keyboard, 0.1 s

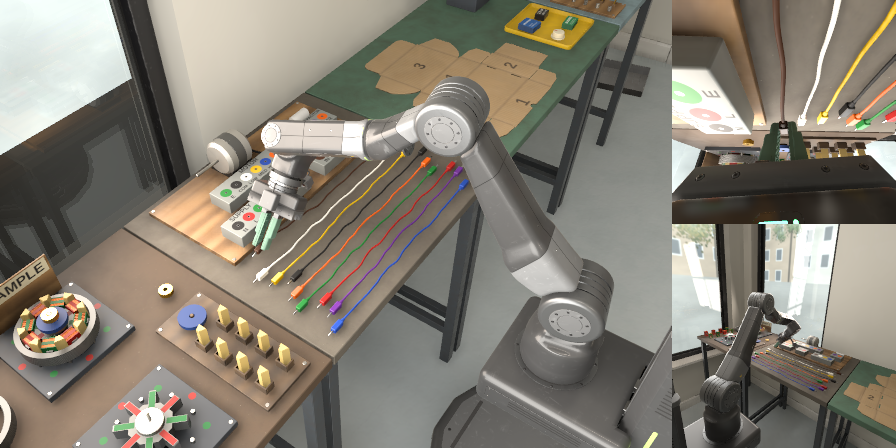R -184 973 925, -38 76 -53, 85 7 -52, 11. Base. Camera 1839, -2 71 71, 100 3 0

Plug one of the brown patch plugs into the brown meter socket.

> d1 r15 w6 i3 q2 x11
